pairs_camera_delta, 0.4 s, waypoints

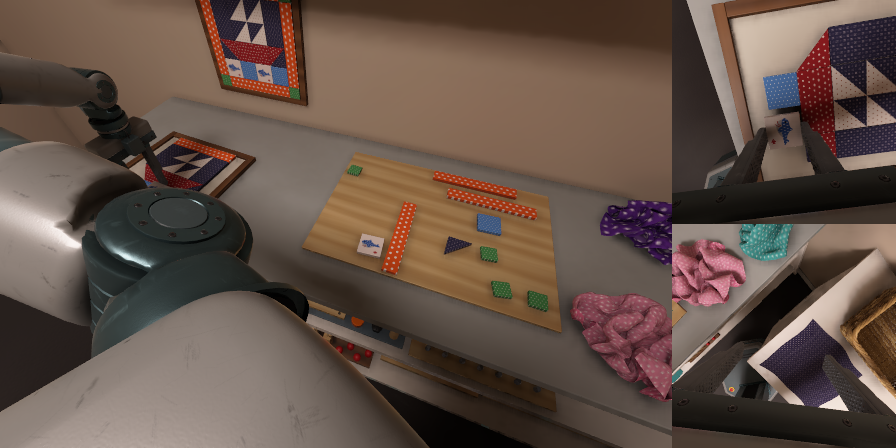R 541 290 159, 0 64 77, 32 73 -61, 128. L -479 -95 771, 0 64 77, 43 -69 58, 55. Base. Head 52 50. Camera 583, 0 -64 -77

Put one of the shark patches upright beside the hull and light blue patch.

R: position x=+0 y=+0 z=+0 | L: position x=-3 y=+6 z=+15 grip=-6 | base forward=+0 left=+0 turn_left=+0.0 | head pan=-0.1 tilt=+0.0
